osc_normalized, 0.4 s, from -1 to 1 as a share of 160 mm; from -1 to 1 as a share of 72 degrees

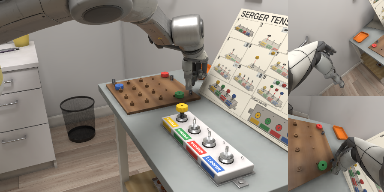R 722 -92 859, 0 0 -100, 62 78 0, 12, tips 16 31 122, 18 70 124, 7 47 80, -11 43 71. L 584 339 1087, 0 0 -100, -100 0 0, 104, tips 9 10 133, 25 -112 135, 6 -113 135, -11 -113 131. Base. Camera 381 -900 1222, 20 89 -41, 97 -24 -4

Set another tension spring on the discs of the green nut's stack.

[0.000, 0.002, -0.023, -0.002, -0.002, 0.003, 0.78, 0.000, 0.000, 0.000, 0.000, 0.000, 0.000, 0.000, 0.000, 0.000, 0.000, 0.000, 0.000, -0.001, -0.002, 0.001, 0.000, 0.000, 0.000, -1.00, 0.000, 0.000, 0.000, 0.000, 0.000, 0.000, 0.000, 0.000, 0.000, 0.000, 0.000, 0.000, 0.000, 0.000, 0.000]
